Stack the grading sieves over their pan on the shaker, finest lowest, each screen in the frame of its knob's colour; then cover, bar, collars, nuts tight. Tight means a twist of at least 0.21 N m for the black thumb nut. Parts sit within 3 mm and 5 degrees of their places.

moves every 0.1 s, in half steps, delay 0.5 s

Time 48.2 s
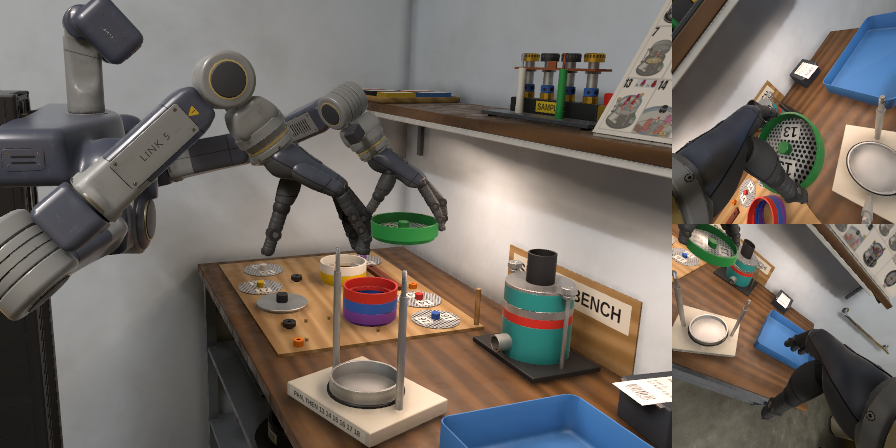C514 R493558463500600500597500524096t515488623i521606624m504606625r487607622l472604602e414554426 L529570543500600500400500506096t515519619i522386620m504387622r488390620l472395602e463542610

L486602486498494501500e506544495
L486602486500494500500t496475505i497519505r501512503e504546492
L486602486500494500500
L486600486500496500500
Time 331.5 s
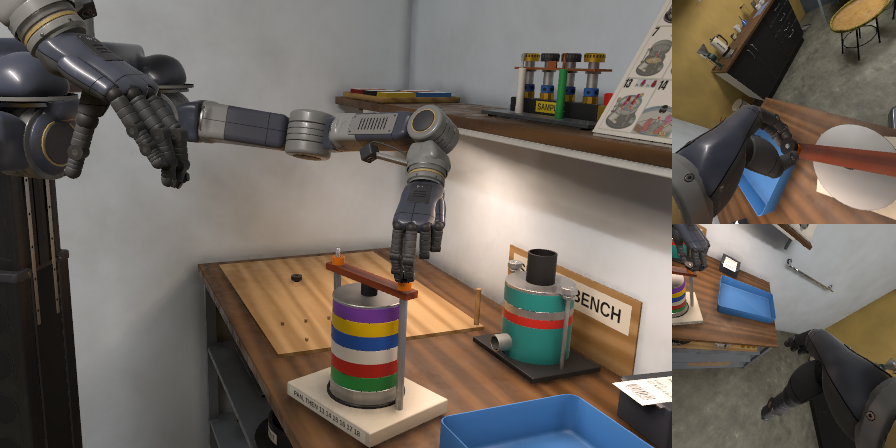C514 R445528425500600500598500480096t515488623i521606624m504606625r487607622l472604602e358524425 L528579505500600500530500595019t521470624i524435625m505437624r490457556l478458551e486536585

Lt500502500i500498500m500498500
L498498504500500500500t499503500i500496500m500497500
L498498504500494500500t499504500i500495500m500496500e500492510
L499500506500482500500t496504500i500497500m501496500r500501502l500501501e505496522
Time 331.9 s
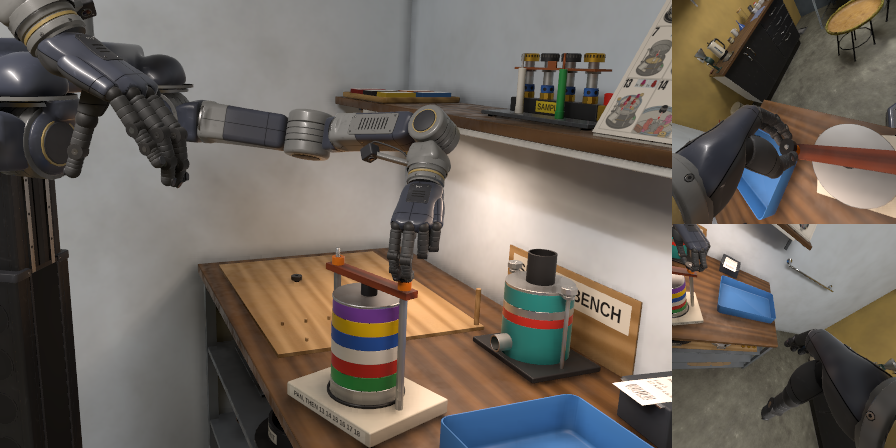C514 R445528425500600500598500480096t515488623i521606624m504606625r487607622l472604602e358524425 L527579506500600500531500595019t520470624i524436625m505437625r490457556l478458551e486536585

L499500506502454499500t495503500r500502506l501502505
L498500504502426499500t496501500r500501504l500501504
L495498504499416498500r500503504l501501506e502486566
L495496504497418500500m500499500r500502504
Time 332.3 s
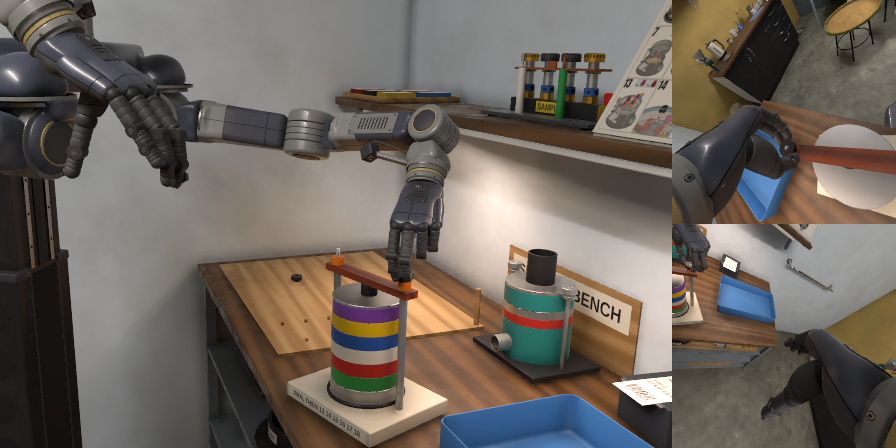C514 R445528425500600500598500480096t515488623i521606624m504606625r487607622l472604602e358524425 L527579505500600500532500595025t521474624i524433625m505434625r490457556l478458551e486535584

L496498501498422501500l501501504e499456521
L497498500500422500500
L498498501500420500500r500499501e502490483
L497498500498414501500r500499501e502512467
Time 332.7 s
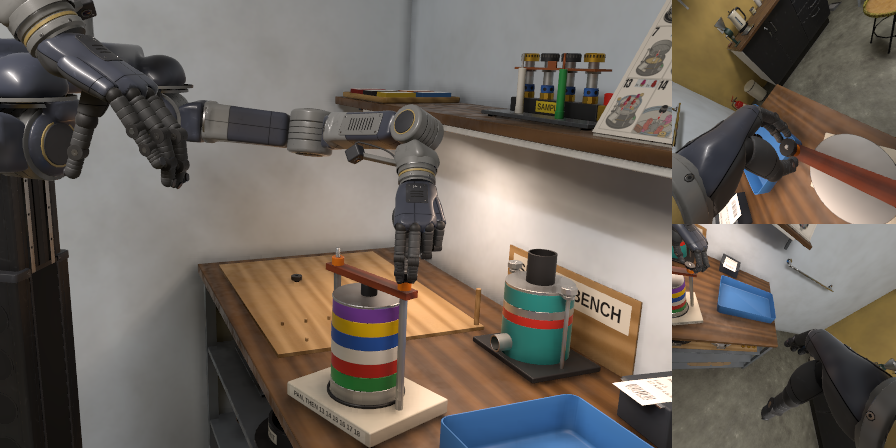C514 R445528425500600500598500480096t515488623i521606624m504606625r487607622l472604602e358524425 L527579506500600501498499600032t516477624i524430625m506431625r490459560l478460554e487535595

L498500501498404501500r500499501
L500498503500400500500
L498498501502406499500r500500501e491482414
L497498503502438499500
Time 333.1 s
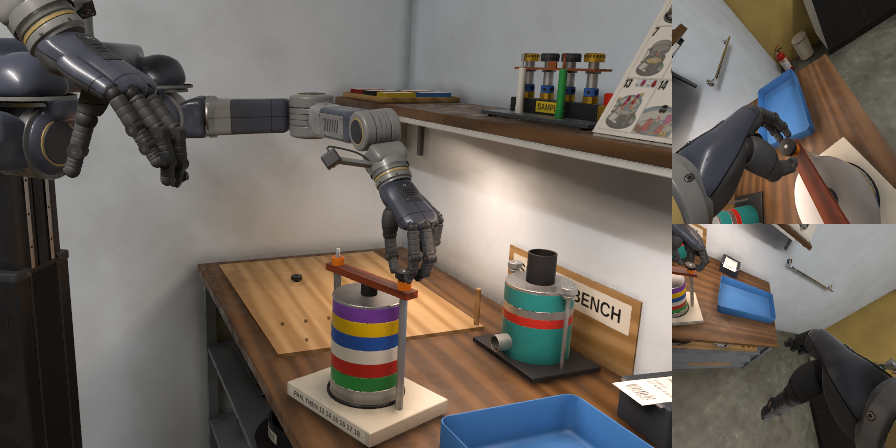C514 R445528425500600500598500480096t515488623i521606624m504606625r487607622l472604602e358524425 L527579506500600501442499581032t516477624i524430625m506430625r490461564l479461559e487526601

L497496503500476500500
hold
hold
hold
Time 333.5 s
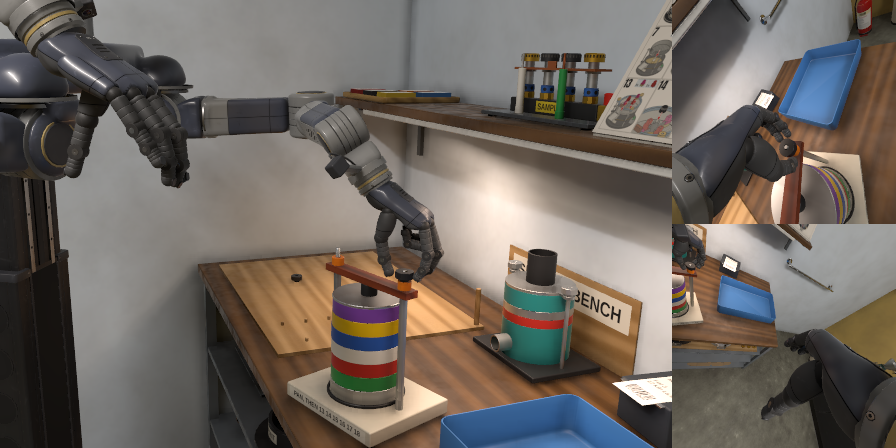C514 R445528425500600500598500480096t515488623i521606624m504606625r487607622l472604602e358524425 L527579505500600500401500517032t516477624i524430625m506430625r490460566l479461560e486525586

hold
hold
hold
L497500503
